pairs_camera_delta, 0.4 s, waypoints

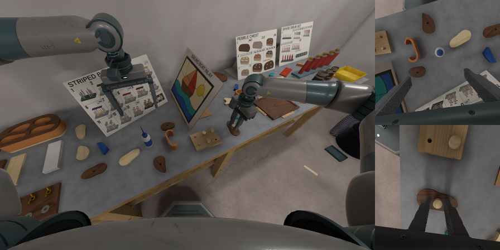R 258 3 698, 0 62 79, -38 -73 57, 32. L -201 -69 517, 0 62 78, -94 26 -21, 128. Base. Head 0 52. Camera 580, 0 -62 -79

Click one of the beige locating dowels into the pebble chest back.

R: position x=-1 y=-16 z=-28 rotation rx=-0.1 ry=+0.0 rz=+0.0 | L: position x=+0 y=+0 z=+0 rotation rx=+0.0 ry=+0.1 rz=+0.0 | base forward=+0 left=+0 turn_left=+0.0
